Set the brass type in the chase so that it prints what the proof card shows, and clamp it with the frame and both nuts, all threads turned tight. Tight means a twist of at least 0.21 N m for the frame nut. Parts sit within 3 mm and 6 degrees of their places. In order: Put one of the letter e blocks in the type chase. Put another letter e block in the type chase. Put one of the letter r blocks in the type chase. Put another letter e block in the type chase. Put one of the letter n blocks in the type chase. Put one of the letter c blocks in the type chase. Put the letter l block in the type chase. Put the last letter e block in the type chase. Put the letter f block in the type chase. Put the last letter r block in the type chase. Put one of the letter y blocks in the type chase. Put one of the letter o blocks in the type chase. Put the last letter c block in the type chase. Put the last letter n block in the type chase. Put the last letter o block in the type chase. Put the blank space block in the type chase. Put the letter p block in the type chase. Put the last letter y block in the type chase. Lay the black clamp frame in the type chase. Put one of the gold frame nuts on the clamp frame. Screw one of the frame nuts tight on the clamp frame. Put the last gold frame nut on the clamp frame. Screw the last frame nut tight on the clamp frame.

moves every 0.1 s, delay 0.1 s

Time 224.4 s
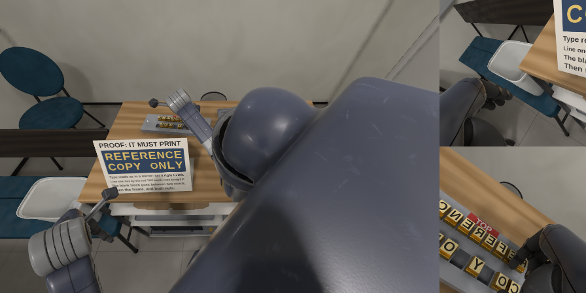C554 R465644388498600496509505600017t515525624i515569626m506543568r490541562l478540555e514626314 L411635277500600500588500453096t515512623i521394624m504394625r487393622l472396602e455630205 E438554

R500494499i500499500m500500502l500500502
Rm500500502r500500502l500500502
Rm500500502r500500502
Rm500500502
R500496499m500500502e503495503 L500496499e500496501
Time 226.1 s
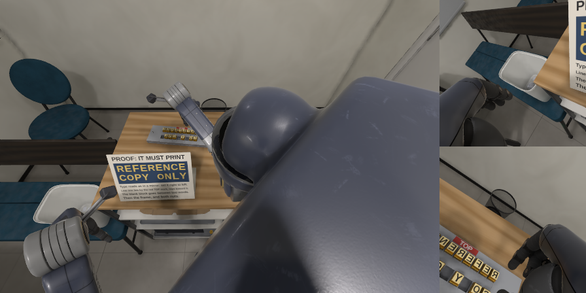C554 R465641388498600495509505600016t515525625i515569626m507544574r490540566l479539559e514625316 L411633276500600500588500453096t515512623i521394624m504394625r487393622l472396602e455630206 E438554

R500480499e499480501 L501480499e500480500
R501482499e500480500 L501482499e501480499
R501487499e500483498 L500488498e502483496
L500495498e501491497
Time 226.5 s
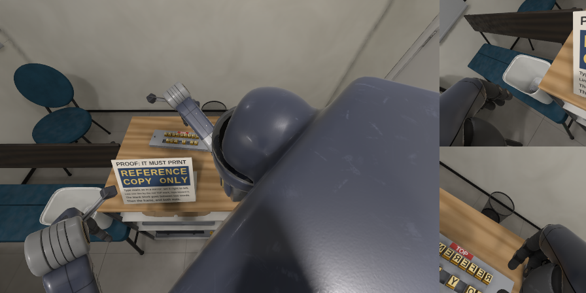C554 R465641388498600495509505600016t515525625i515569626m507544574r490540566l479539559e514625316 L411633277500600500588500453096t515512623i521394624m504394625r487393622l472396602e455630206 E438554

R500498498
hold
hold
hold
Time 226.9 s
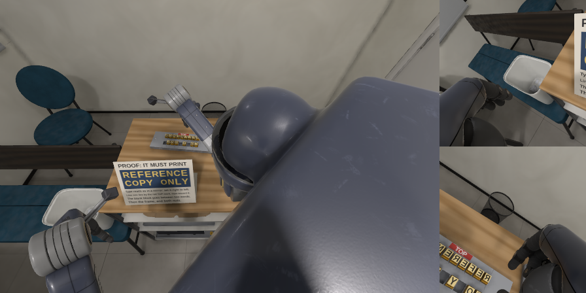C554 R464643388498600495509505600016t515525625i515569626m507544574r490540566l479539559e514625315 L411635277500600500588500453096t515512623i521394624m504394625r487393622l472396602e455630205 E438554

R507497499500499500500
R514497500
R522499501500499500500
R529501501501498499500
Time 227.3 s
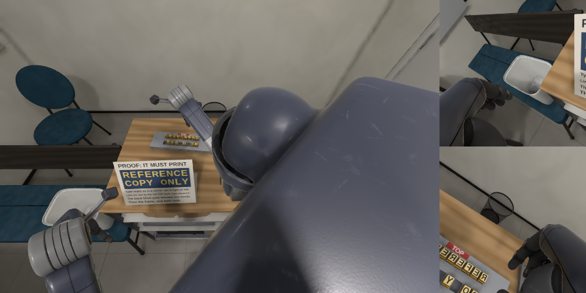C554 R467642388498600495508505600016t515525625i515569626m507544574r490540566l479539559e515626314 L411635277500600500588500453096t515512623i521394624m504394625r487393622l472396602e455630205 E438554

R538504502501498500500
R544506503500498500500
R548508503500498500500
R549509503501498500500
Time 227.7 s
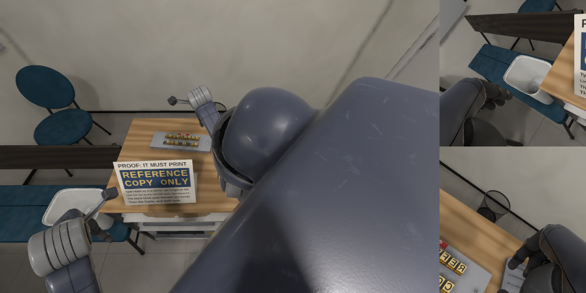C554 R486645390499600496504505600016t515525625i515569626m507544574r490540566l479539559e520629304 L411635277500600500588500453096t515512623i521394624m504394625r487393622l472396602e455630205 E438554

R549509503501498499500
R549509504
R549510504501498500500
R548511503501498500500e508501494
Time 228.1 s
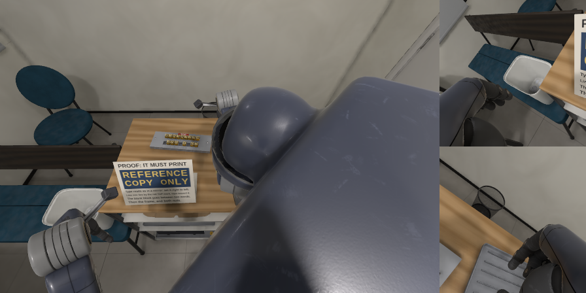C554 R508650392499600496502504600016t515525625i515569626m507544574r490540566l479539559e522630298 L411635277500600500588500453096t515512623i521394624m504394625r487393622l472396602e455630205 E438554

R548511503e506500498
R549510504501498500500e501499501
R549511504e499498505
R548511503501498499500e500498509
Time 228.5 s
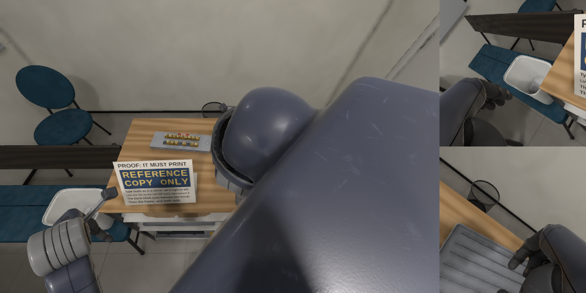C554 R526654394499600497499503600016t515525625i515569626m507544574r490540566l479539559e523630298 L411635277500600500588500453096t515512623i521394624m504394625r487393622l472396602e455630205 E438554

R547512503e503497511
R548512503501498500500e506496514
R549512503501498500500e508494516
R549512504501498499500e510492519
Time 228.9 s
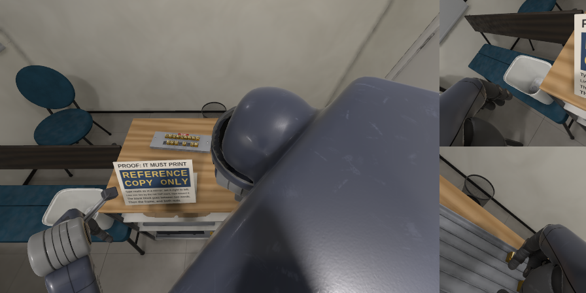C554 R548660396499600498496502600016t515525625i515569626m507544574r490540566l479539559e524629302 L411635277500600500588500453096t515512623i521394624m504394625r487393622l472396602e455630205 E438554

R549512503e511490521
R548512503501499499500e512489524
R547513503501498499500e516486524
R547514503e520482525
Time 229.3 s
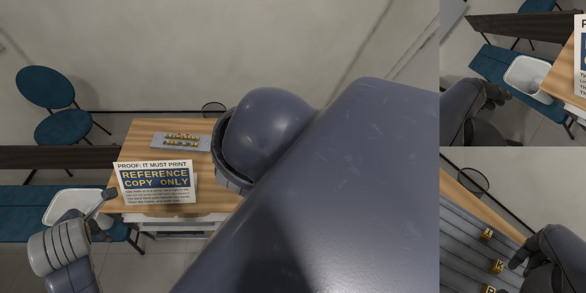C554 R569666398500600499494501600016t515525625i515569626m507544574r490540566l479539559e529625312 L411635277500600500588500453096t515512623i521394624m504394625r487393622l472396602e455630205 E438554

R546513503501498500500e525479523
R542513503e530476519
R536512502501498499500
R529511501
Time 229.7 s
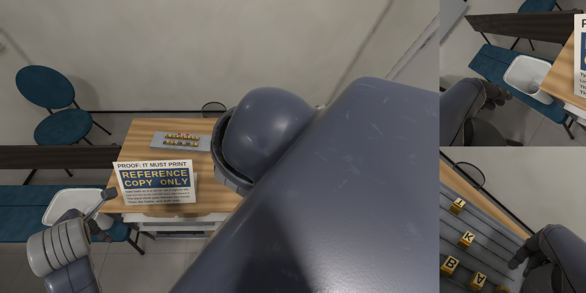C554 R589673400499600499490501600016t515525625i515569626m507544574r490540566l479539559e540615322 L411635276500600500588500453096t515512623i521394624m504394625r487393622l472396602e455630205 E438554

R520509500500499499500
R512506499
R505503499
hold
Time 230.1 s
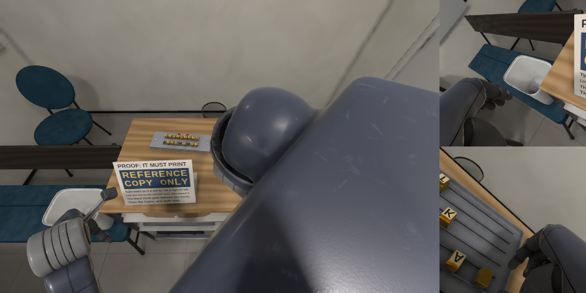C554 R599677401500600499488501599016t515525625i515569626m507544574r490540566l479539559e550606325 L410635276500600500588500453096t515512623i521394624m504394625r487393622l472396602e454630205 E438554

hold
hold
R500499499501499500500
hold
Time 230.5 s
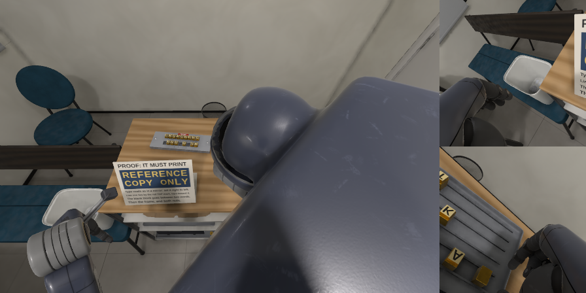C554 R599677401500600500488500599016t515525625i515569626m507544574r490540566l479539559e551606325 L411635276500600500588500453096t515512623i521394624m504394625r487393622l472396602e455630205 E438554

R496501498500500500500
R487507496500501500500
R484511496
R489513497
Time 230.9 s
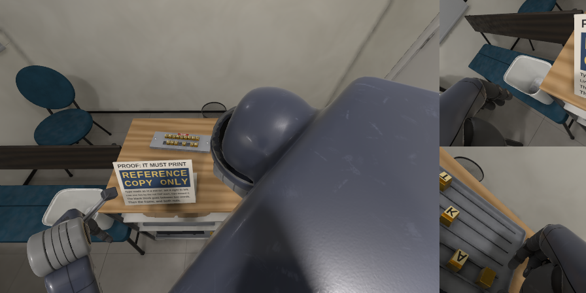C554 R596679401500600500488500599016t515525625i515569626m507544574r490540566l479539559e548608324 L410635276500600500588500453096t515512623i521394624m504394625r487393622l472396602e454630205 E438554

R496512499
R499511498
R501506498
hold
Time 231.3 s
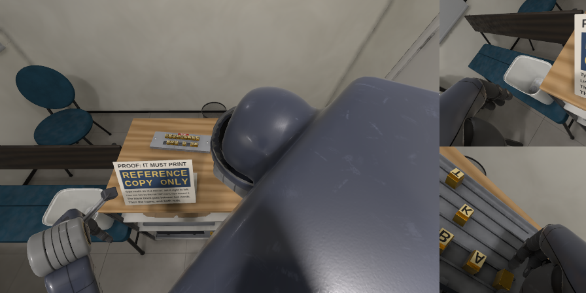C554 R594685400500600500488500599016t515525625i515569626m507544574r490540566l479539559e547610324 L411635276500600500588500453096t515512623i521394624m504394625r487393622l472396602e455630205 E438554

R500499499
Rt500505500i500494500
Rt500506500
Rt500506500i501493500
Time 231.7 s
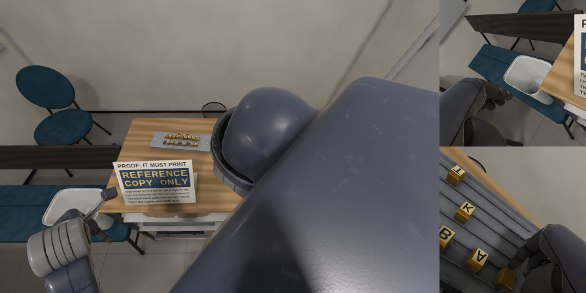C554 R594685400500600500488500599015t515526625i515568626m507544574r490540566l479539559e547609324 L411635276500600500588500453096t515512623i521394624m504394625r487393622l472396602e455630205 E438554

Rt500505500i500498500
Rt500504498i501494498r500500499
Rt500505498i501493498m500500497r500500497l500500498
Rt500507498i501491498
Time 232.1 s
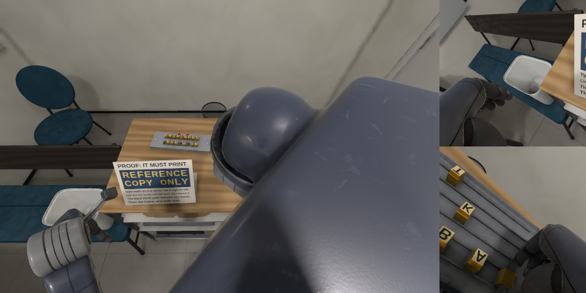C554 R594685400500600500488500599009t515530624i515563626m507544573r490540565l479539559e547609324 L411635276500600500588500453096t515512623i521394624m504394625r487393622l472396602e455630205 E438554

Rm500500497r500500497l500500497
Rm500500497r500500497
Ri501493498m500500497l500501498
hold
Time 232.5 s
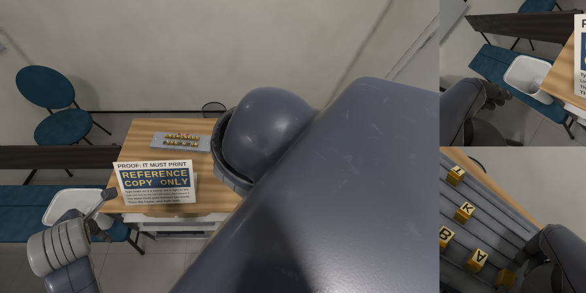C554 R594685400500600500488500599009t515530625i515562626m507544570r490540561l479539556e547609324 L411635276500600500588500453096t515512623i521394624m504394625r487393622l472396602e455630205 E438554

R500498499m500500498r499501499l500501499
R500494499
R500489499
R500483498
R498479498
